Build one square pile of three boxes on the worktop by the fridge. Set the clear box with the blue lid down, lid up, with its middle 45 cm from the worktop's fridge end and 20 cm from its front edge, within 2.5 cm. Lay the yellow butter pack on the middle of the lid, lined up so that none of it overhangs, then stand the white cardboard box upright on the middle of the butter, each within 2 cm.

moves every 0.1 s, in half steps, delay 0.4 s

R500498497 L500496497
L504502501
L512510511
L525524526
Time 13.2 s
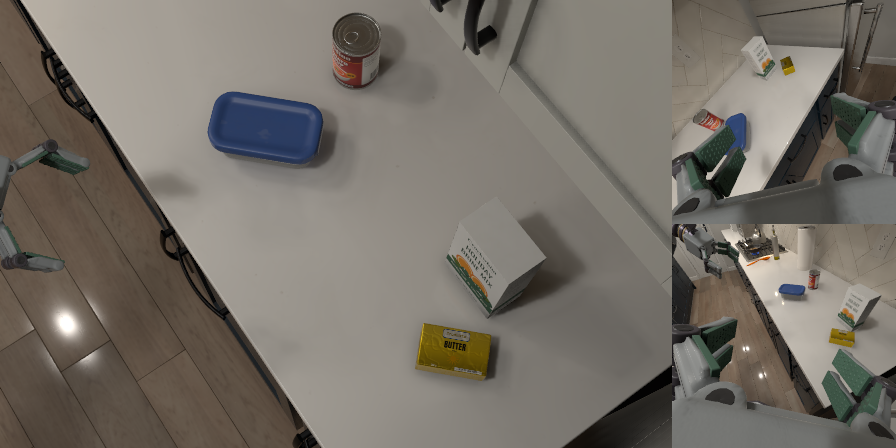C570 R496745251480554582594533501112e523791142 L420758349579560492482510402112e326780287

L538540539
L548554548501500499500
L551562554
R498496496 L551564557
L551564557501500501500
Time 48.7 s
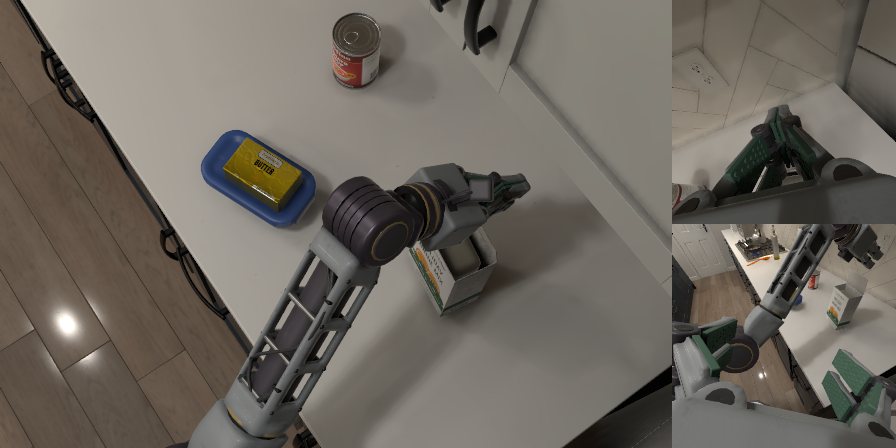C570 R496745251480554582594533501112e523791142 L553761357575556536543500410000e455779268

L465510482e481522491
L477512487
L482514490
L484518491
L487518494
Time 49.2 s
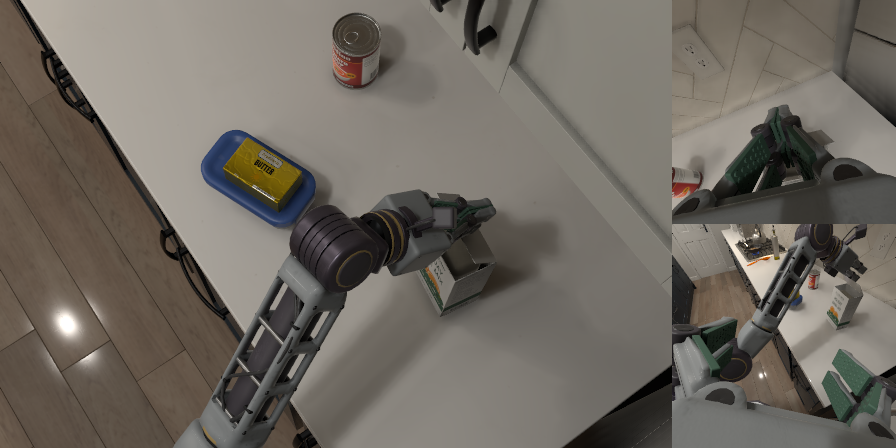C570 R496745251480554582594533501112e523791142 L541768352575555536543500410000e446791263

L490518496
L493518499
L496518499
hold
hold
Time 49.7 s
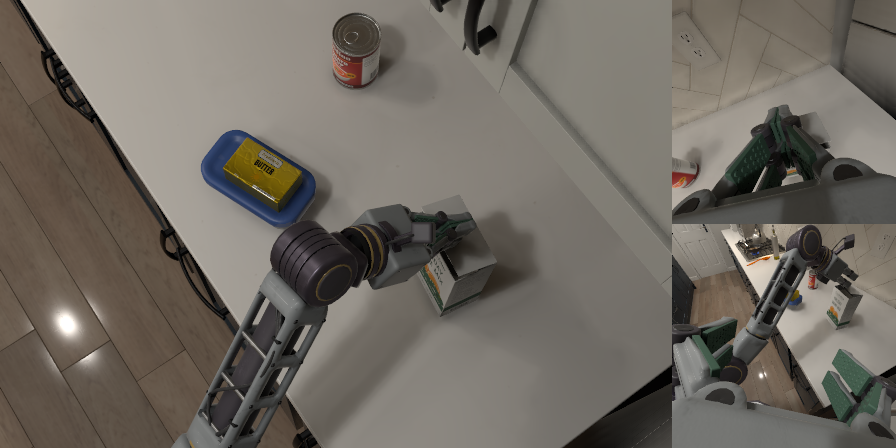C570 R496745251480554582594533501112e523791142 L537773350575556536543500410000e444794260

hold
L494488497
L487474496499502501540
L469458502500506503540
L447456511500512506540
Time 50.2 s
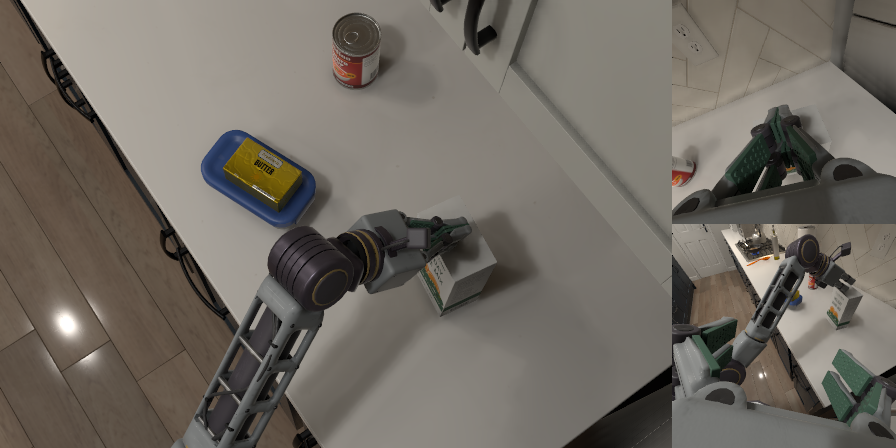C570 R496745251480554582594533501112e523791142 L536776350575555536543500410000e443795259

L426478528500520508540e483498558
L414504541501526511540e470502570
L409522550501530514540
L411526552501534514540
L412528550499534516526
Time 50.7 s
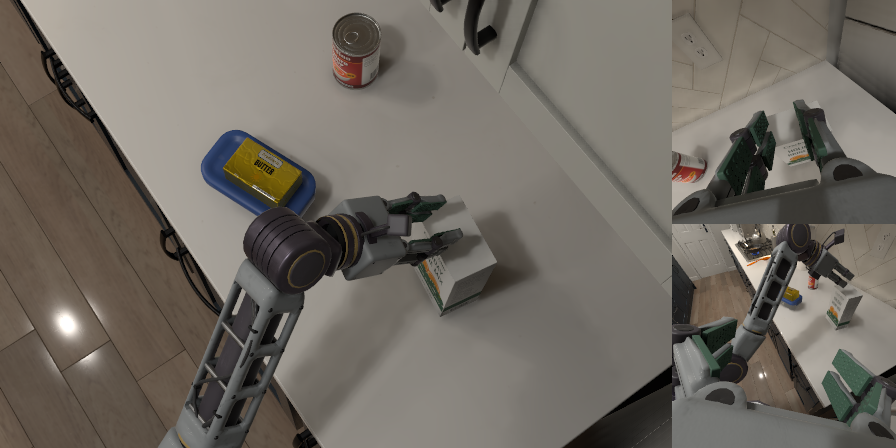C570 R496745250480554582594533501112e523791142 L526769352575559529535502406055e442794266

L415530547499532516500
L418530547499532516500
L419530545502534515500
L420532544502534515500
L419534545499532516500
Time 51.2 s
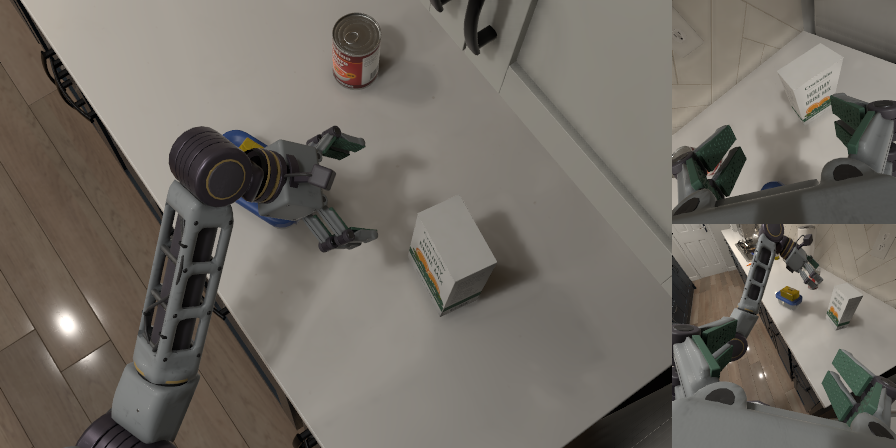C570 R496745251480554582594533501112e523791142 L503777366572569508505506400112e432794284

L419532545499532516500
L418534547502532515500
L418536547502530515500
L418534547501528514500e446458557
L422532542502526513500e446456554
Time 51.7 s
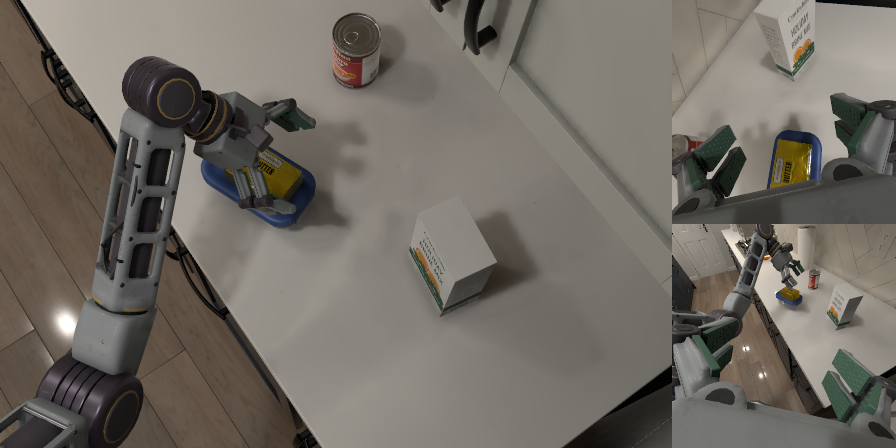C570 R496745251480554582594533501112e523791142 L481787380561578486473505404112e419787302

L430528539503522511500e458458543
L449516527502514507500e475466531
L468508514500508506500
L485500505
hold
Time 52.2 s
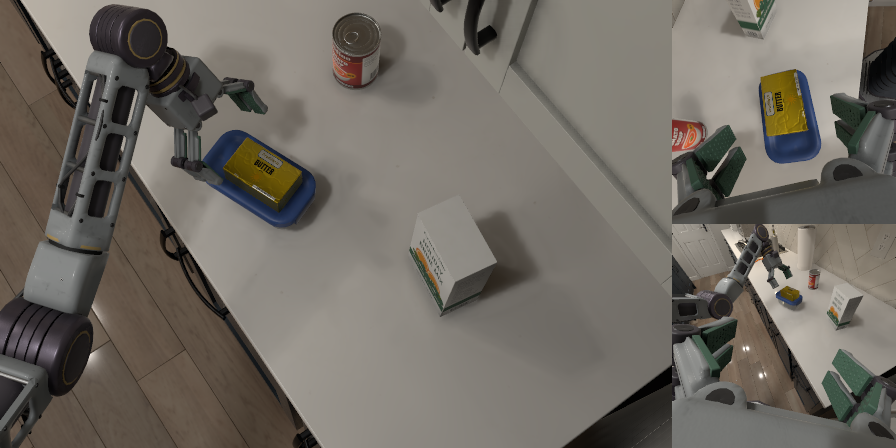C570 R496745251480554582594533501112e523791142 L460797393545585473448501415112e406777316

hold
hold
hold
hold
hold
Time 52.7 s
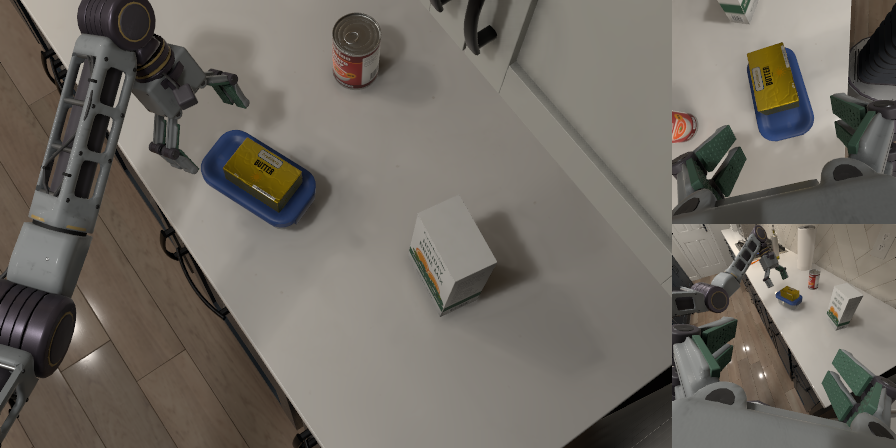C570 R496745251480554582594533501112e523791142 L456799396542586472445500417112e403774318

L503496494
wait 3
L504504496
L508512494500502500500
L515528489
L519540485503502500500
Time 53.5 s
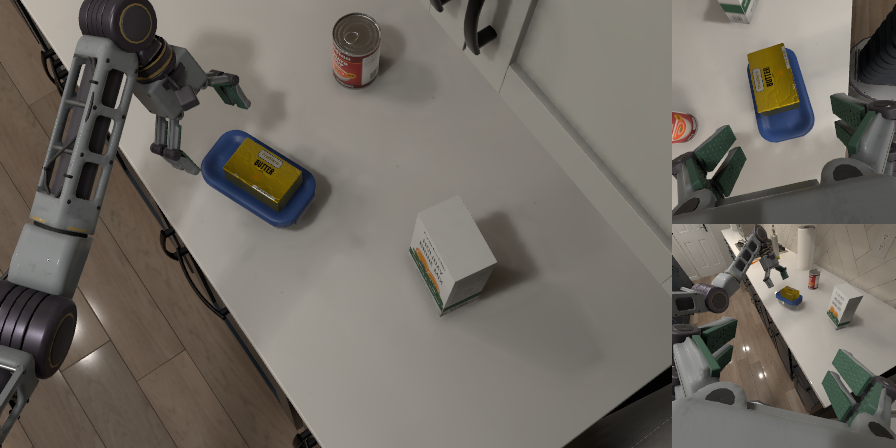C570 R496745251480554582594533501112e523791142 L456799395542586472445500417112e404775318

L524552479
L527552479500502500500
L524544479
L518532483
L511522488
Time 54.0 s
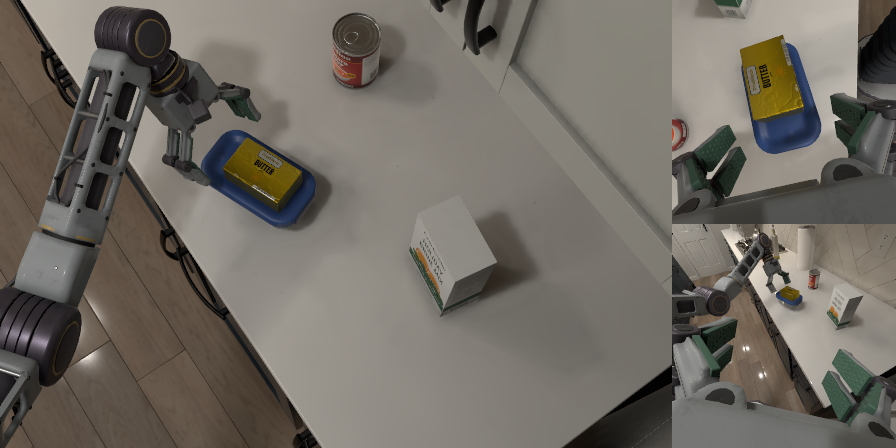C570 R496745251480554582594533501112e523791142 L461809393542586472443500418112e405778315

L507512493
L503504494
hold
hold
hold
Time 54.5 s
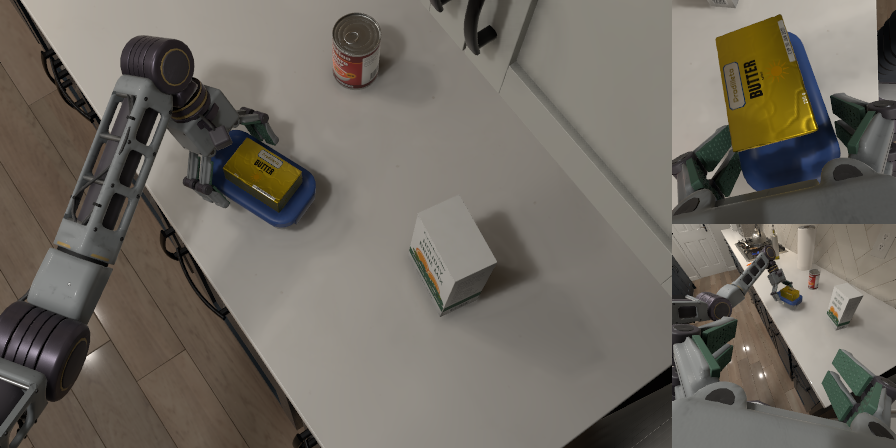C570 R496745251480554582594533501112e523791142 L465818390542586471443500418112e406781313

hold
L500496497500500500460
L500496497500500500460
L498494496500500500460
L498494496501500499460
L498494496501500499490
L500496497500500500490
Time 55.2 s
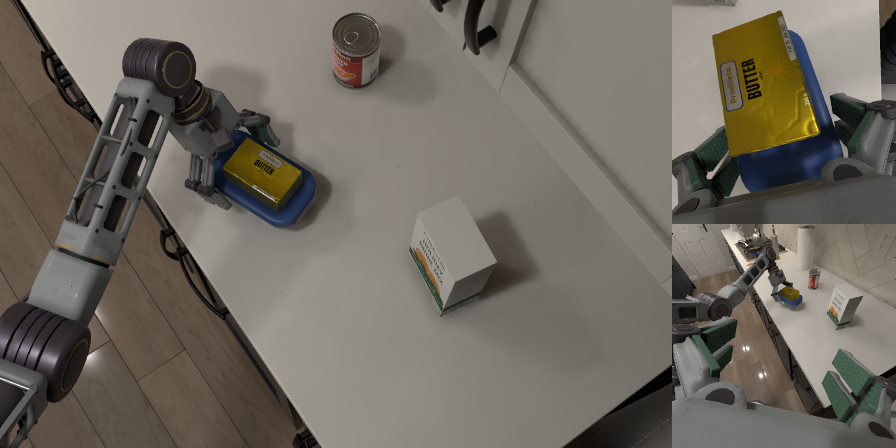C570 R496745251480554582594533501112e523791142 L466819390542586471443500418102e406781313

L501492496500500500490
L503484494
L511480491
L525478485
L541478478
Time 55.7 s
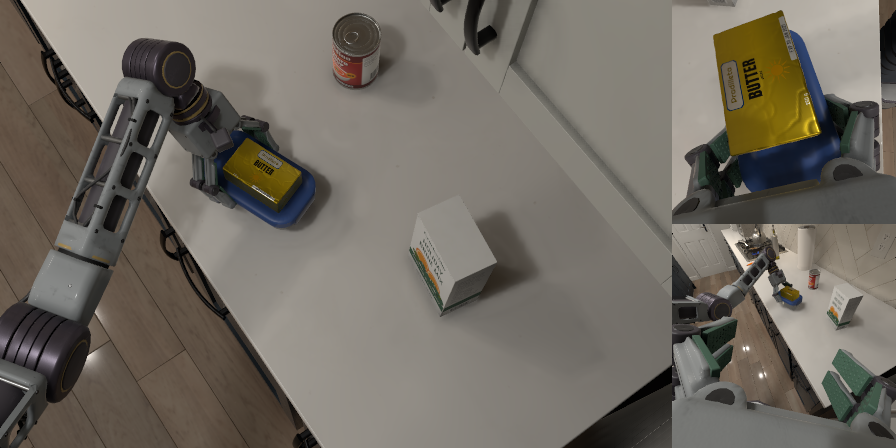C570 R496745251480554582594533501112e523791142 L466819389541586471443500418097e406782313

L555484472
L561490468
L563494465
L562494467
L561496468
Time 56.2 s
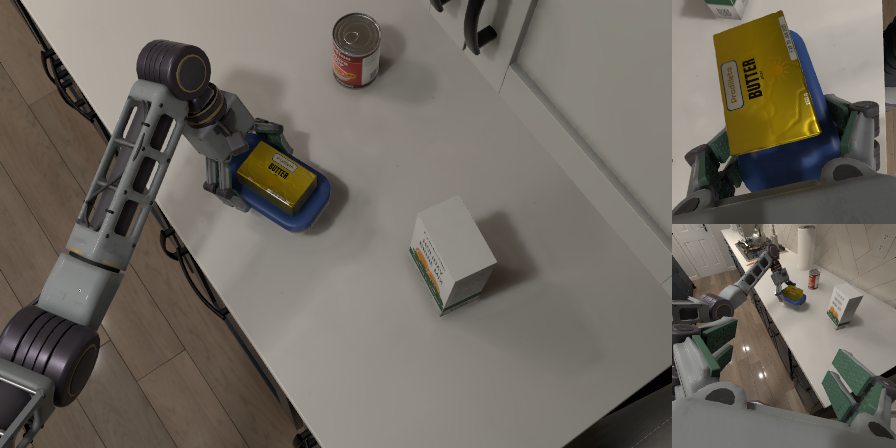C570 R496745251480554582594533501112e523791142 L474815386541586471443500418097e411782311

L552500472
L537504480
L520508486
L508508491
L503506494
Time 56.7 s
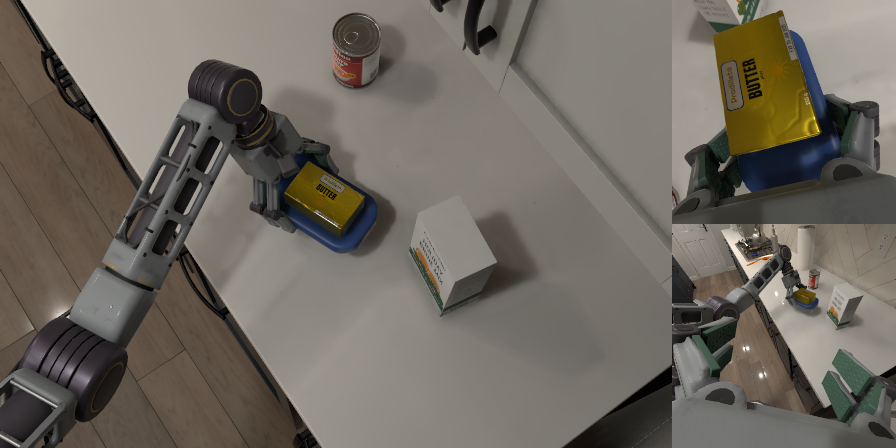C570 R496745251480554582594533501112e523791142 L491816378541586471443500418097e419782307

L498500496
hold
hold
hold
L498500496500500500515
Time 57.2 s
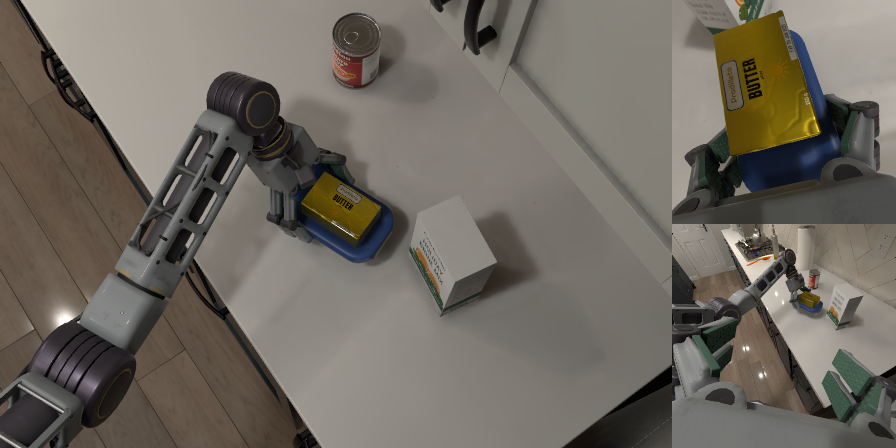C570 R496745251480554582594533501112e523791142 L494818376542586471443500418097e420782306

hold
hold
L500494497
L501490496
L501480496
L505464491
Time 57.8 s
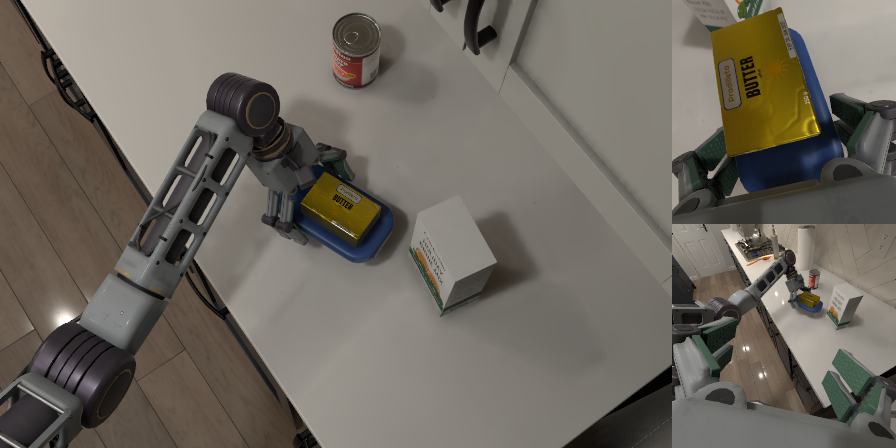C570 R496745251480554582594533501112e523791142 L494819376542586471443500418112e420783306

L514448488501498501500
L523444480
L533450473501500501500
L533466473501500501478
L526484480
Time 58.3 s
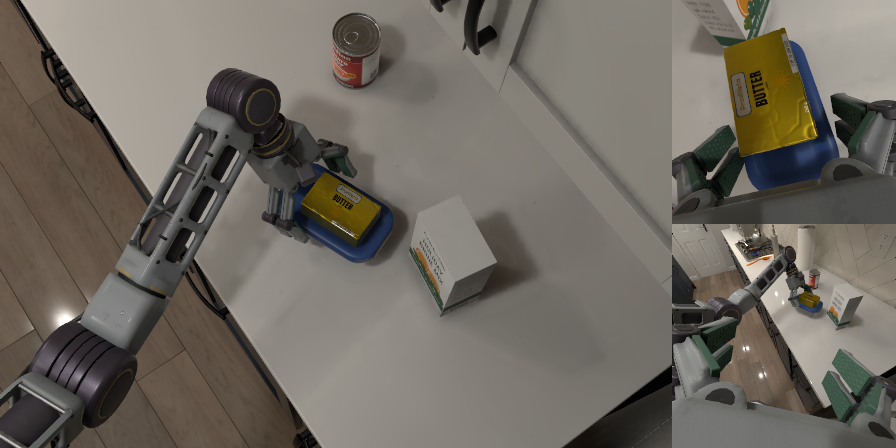C570 R496745251480554582594533501112e523791142 L496812375542586471443500418112e422782306

L514492488
hold
L500496497
hold
hold
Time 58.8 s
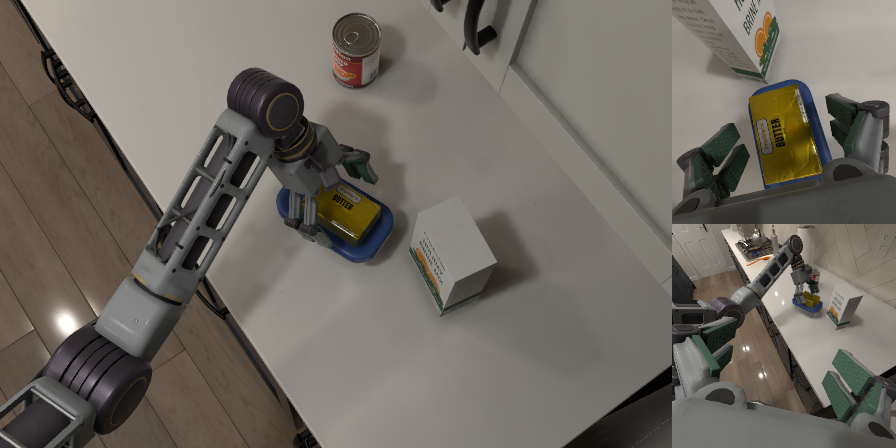C570 R496745251480554582594533501112e523791142 L503806370541587472444500417091e426781304

hold
L498496496500500500460
L498496496500500500460
L500496497500500500460
L499496499500500500460
L497496497500500500460
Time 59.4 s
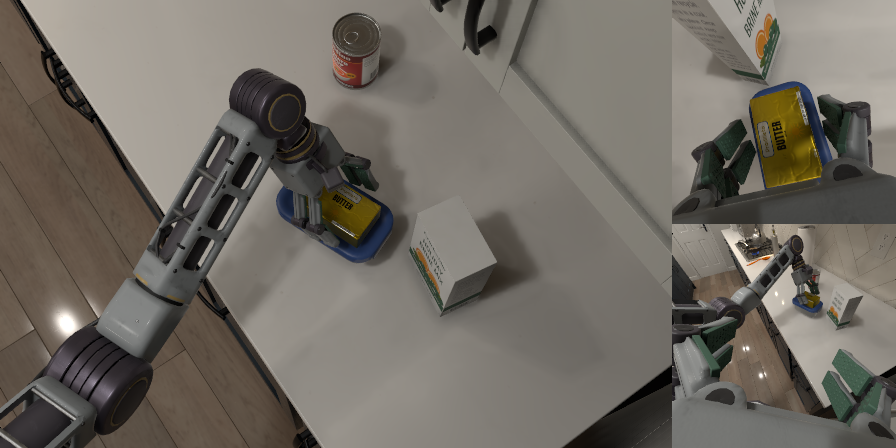C570 R496745251480554582594533501112e523791142 L503806370541587472444500417089e426781304

L498496496500500500490
L498494496500500500490
L500488497500500500490
L496482499
L492474500
L489482503
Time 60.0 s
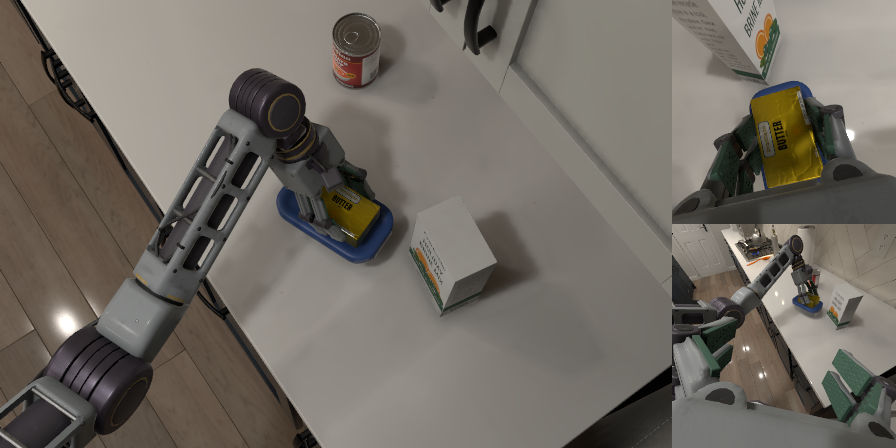C570 R496745251480554582594533501112e523791142 L503805370541587472444500417062e426781304

L489500503
L492514500
L497512497
L500504497
hold
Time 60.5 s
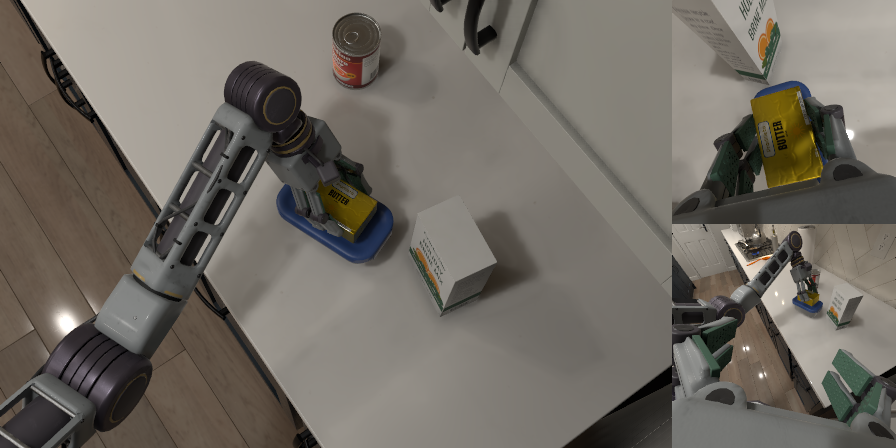C570 R496745251480554582594533501112e523791142 L501803371541587472444500417062e425780305

hold
hold
L500498497500500500524
hold
hold
L498496496
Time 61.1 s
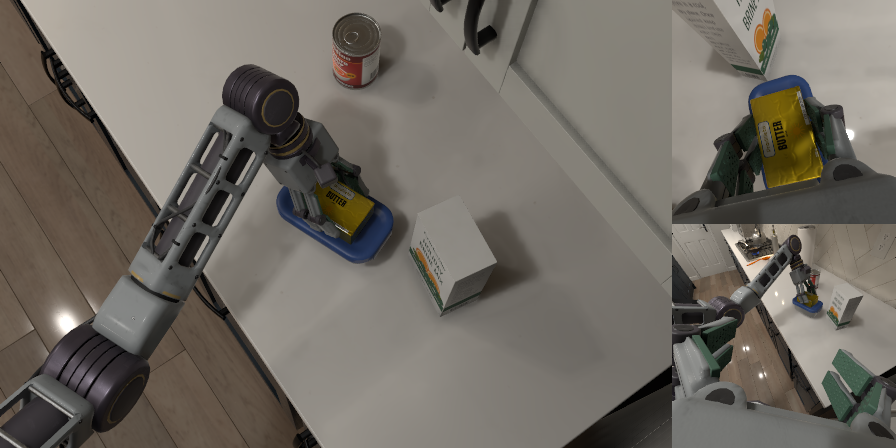C570 R496745251480554582594533501112e523791142 L501806371541587472444500417062e425780305

L498494496500500500527
L496484499
L492468500
L489446503500494500500
L492432500500486500500
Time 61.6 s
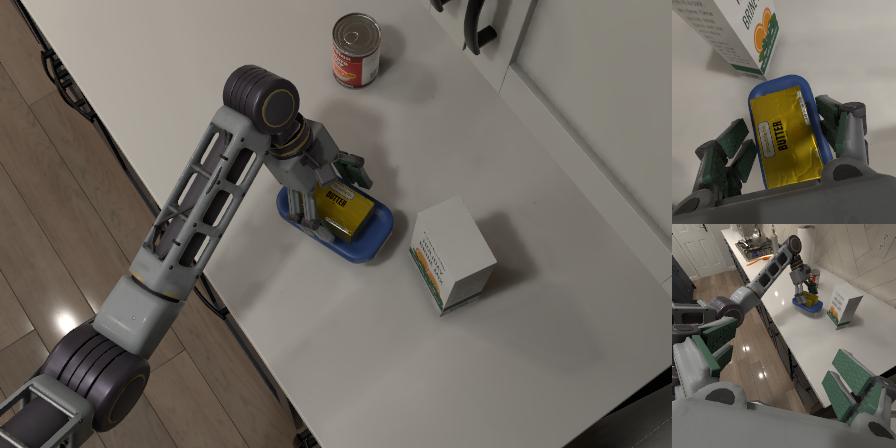C570 R496745251480554582594533501112e523791142 L501806371541587472444500417093e425781305

L508434488501476499500
L524444473500468500500
L534454466499464499500
L539460465500464497500
L538464467500464497500
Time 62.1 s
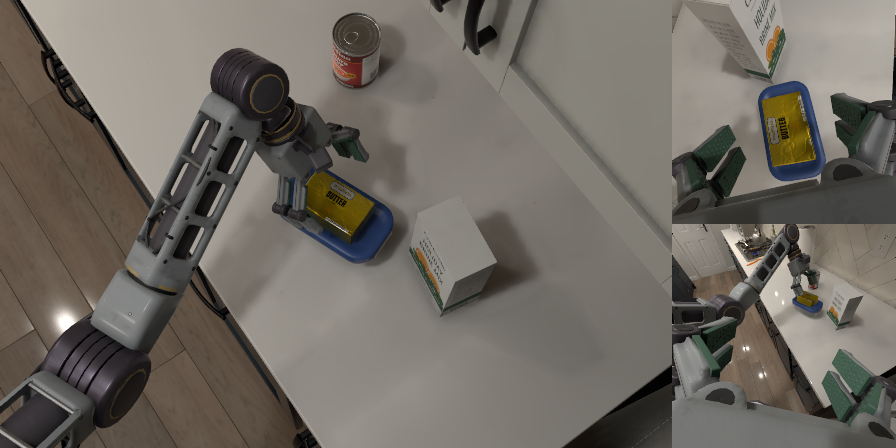C570 R496745251480554582594533501112e523791142 L500793372544587477453501412112e426780304

L536468465500464500500e521510471
L536472465500466500500
L536472465500466497500
L539472465500464497500
L541474464500464500500
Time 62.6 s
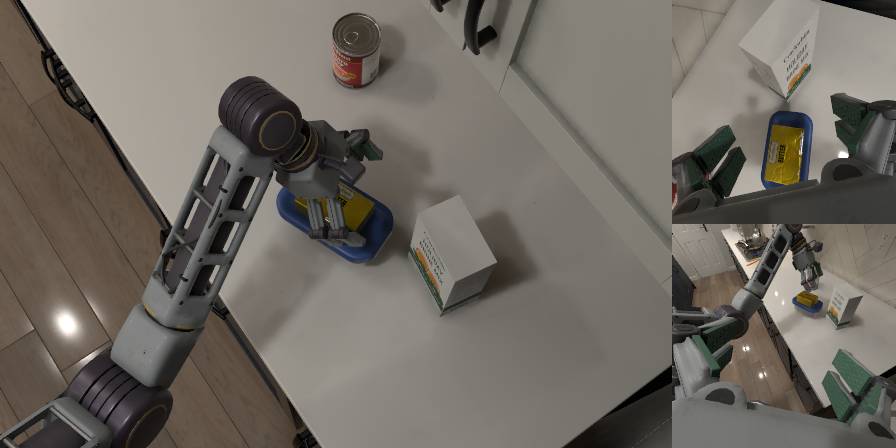C570 R496745251480554582594533501112e523791142 L510783363550586493486501401112e433784295

L541476464500466500500
L542476462501466499500
L540476461501466499500
L538478464501470499500
L530482473501480499500e532488467
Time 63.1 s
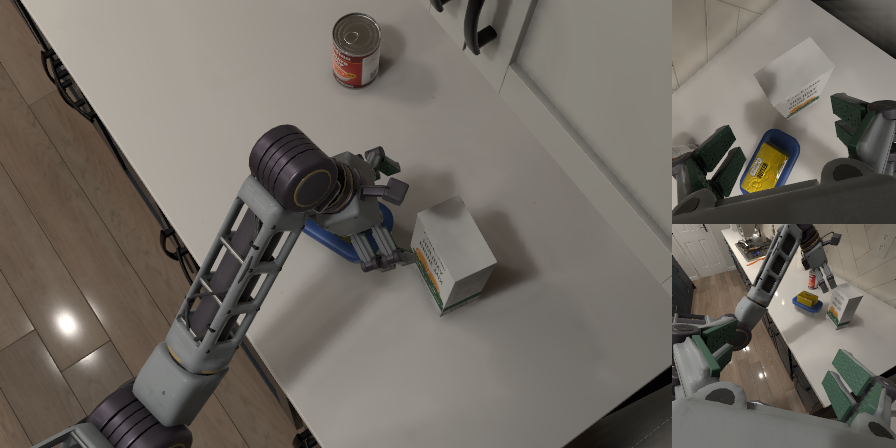C570 R496745251480554582594533501112e523791142 L521776354551586510519500402112e440786285

L517488481500488500500e527488470
L507494490500494500500e515492484
hold
hold
hold
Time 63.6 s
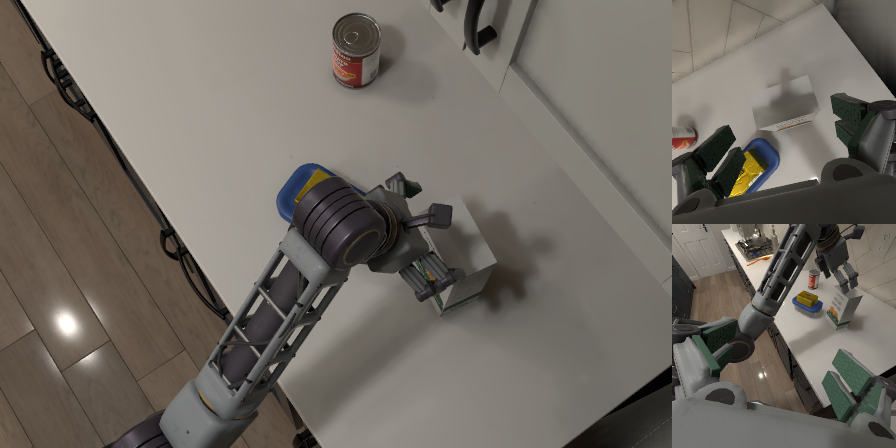C570 R496745251480554582594533501112e523791142 L530772346547585522542500409112e447784276

hold
hold
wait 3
L496498502
hold
hold
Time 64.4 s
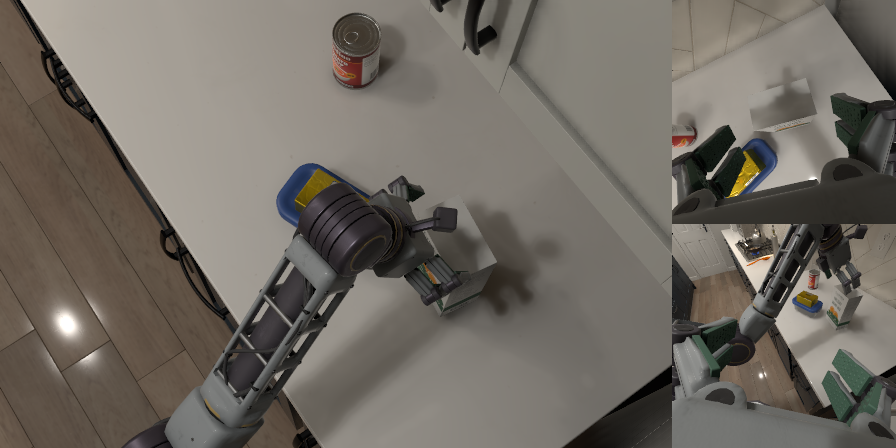C570 R496745251480554582594533501112e523791142 L530772346547585523543500410112e448784275

hold
L500504503
L505514507
L512530511
L521544513
L529554515
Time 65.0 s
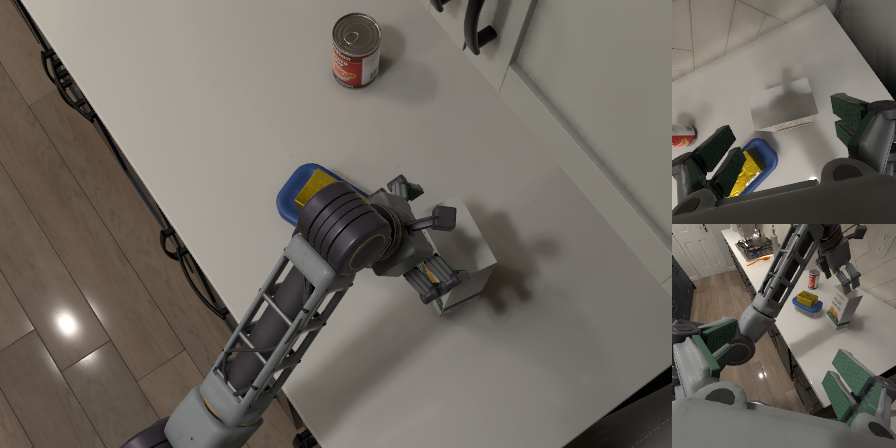C570 R496745251480554582594533501112e523791142 L530772347547585523543500410112e448784275

L532556515
L526548513
L519536509
L510522507
L506512503
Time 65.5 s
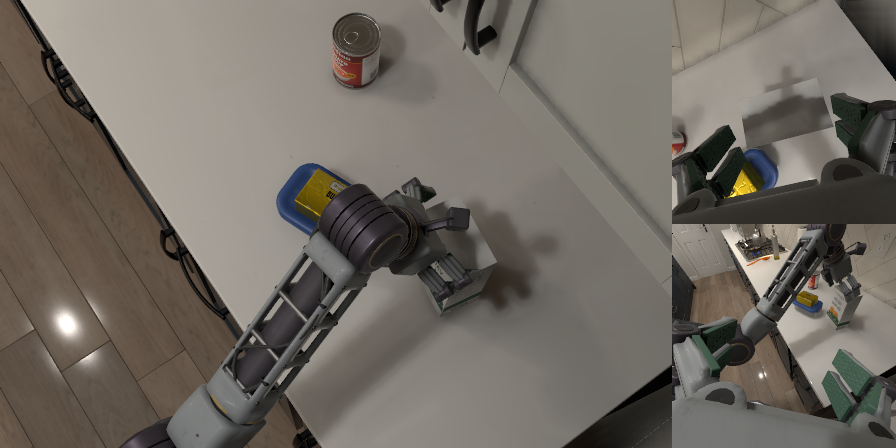C570 R496745251480554582594533501112e523791142 L537785350547585522543500410112e447785275

L501504501
hold
hold
hold
hold
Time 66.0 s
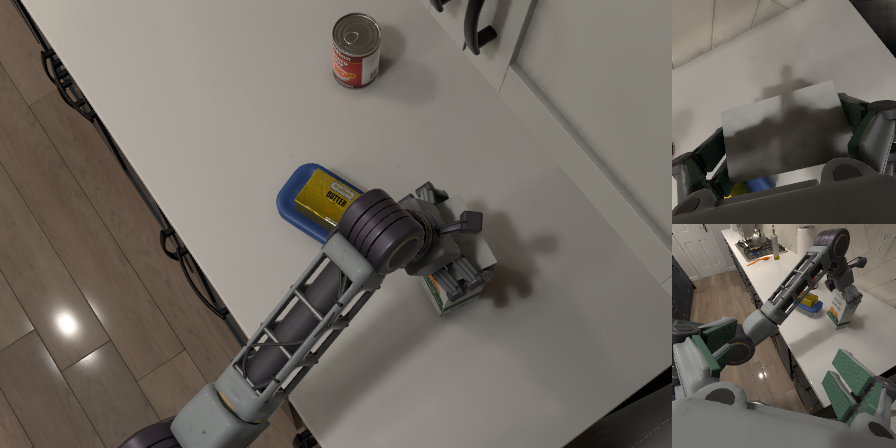C570 R496745251480554582594533501112e523791142 L540792352547585523543500410112e447784275

L499496499500500500460
L499496499500500500460
L497496497500500500460
L496498499500500500490
L497496500500500500490
L499488499500500500490
L499472499
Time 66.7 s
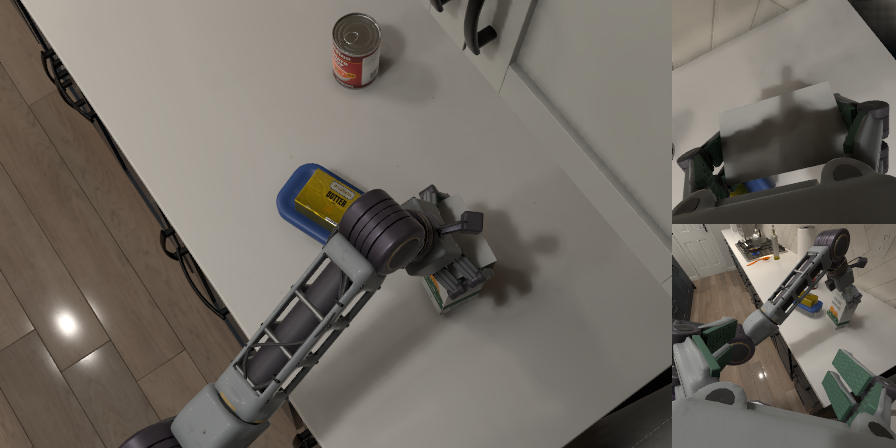C570 R496745251480554582594533501112e523791142 L541792352548585523543500410103e447784275

L499452499e508480518
L496434499
L494420497
L494412497
L493412499
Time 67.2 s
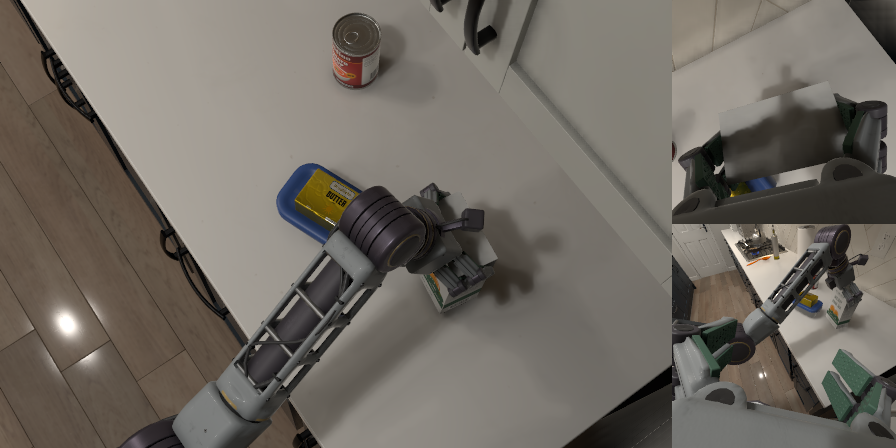C570 R496745251480554582594533501112e523791142 L541788352547585522543500410103e448783277

L489424503
L485436505
L483454504
L486468504
L490482502
